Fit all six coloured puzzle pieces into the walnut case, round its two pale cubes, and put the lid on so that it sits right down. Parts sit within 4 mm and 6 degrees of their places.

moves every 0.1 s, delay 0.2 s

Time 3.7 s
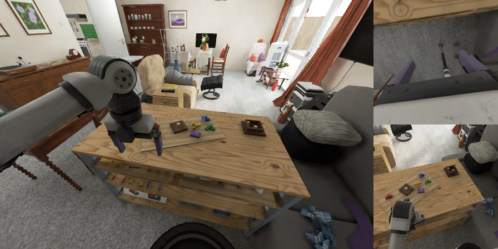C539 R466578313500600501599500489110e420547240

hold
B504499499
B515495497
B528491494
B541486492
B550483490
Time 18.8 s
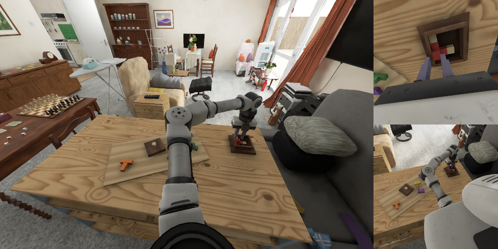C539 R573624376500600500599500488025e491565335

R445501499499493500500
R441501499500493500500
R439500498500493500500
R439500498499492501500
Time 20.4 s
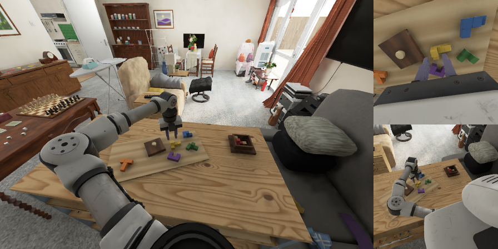C539 R480626374501600500596499528032e431565298

hold
hold
R505506501
R509512501500501500500
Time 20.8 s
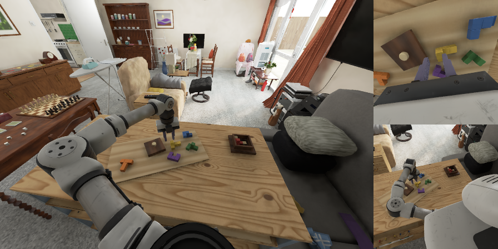C539 R478627374500600500596500528032e430565297

R508515500
R503514500500500500481
R501509500500500500500
R500504500
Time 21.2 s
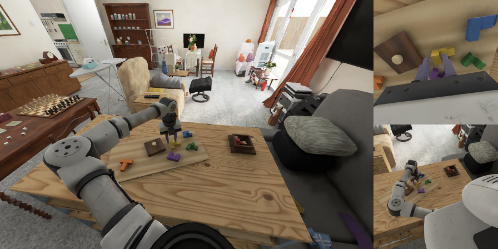C539 R481632375500600500596500528032e431567299

hold
R500501500
hold
hold
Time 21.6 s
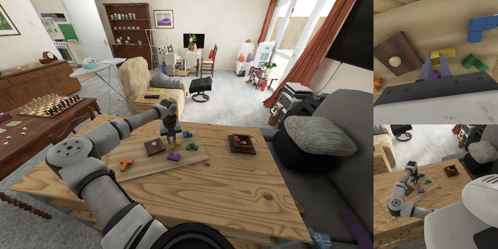C539 R481633375500600500596500528019e431568299

R500500500500500500493
R500500500500500500504
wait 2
R500488500
R501475500
R501466500
R503463500500498500500
R512472500500491500500
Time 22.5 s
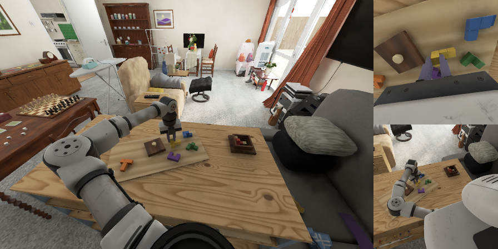C539 R481626375500600500596500528019e431563298

R521484499500484500500
R531494499500479500500
R537499499500474500500
R540502498500471500500
